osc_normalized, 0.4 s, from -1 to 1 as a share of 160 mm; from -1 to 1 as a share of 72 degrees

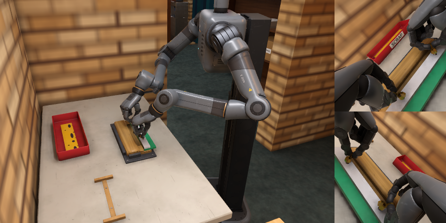R 468 133 52, 0 7 -100, 75 66 5, 0, tips 17 35 108, 24 50 109, 6 44 64, -13 42 57. L 409 282 67, 5 -4 -100, -100 -1 -5, 0, tips 16 -40 123, 24 -54 125, 6 -45 63, -14 -42 56. Base. Camera 312 1267 696, -2 -89 -46, -100 2 0

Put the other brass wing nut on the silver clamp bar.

[-0.004, 0.001, -0.011, 0.000, 0.000, 0.000, 1.00, 0.000, 0.000, 0.000, 0.000, 0.000, 0.000, 0.000, 0.000, 0.000, 0.000, 0.000, 0.000, -0.001, -0.001, -0.006, 0.000, 0.000, 0.000, 1.00, 0.000, 0.000, 0.000, 0.000, 0.000, 0.000, 0.000, 0.000, 0.000, 0.000, 0.000, 0.000, 0.000, 0.000, 0.000]
